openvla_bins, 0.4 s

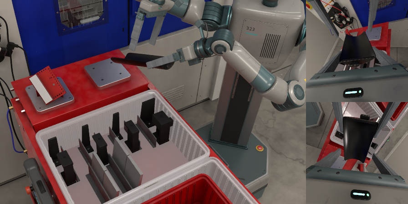R -37 -218 1404, -29 84 46, -52 27 -81, 128. L 24 -149 1392, -80 19 57, 52 -25 82, 121. Camera 1286, 4 -73 -69

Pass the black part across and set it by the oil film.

128 129 128 128 128 128 255 128 128 128 128 126 127 222
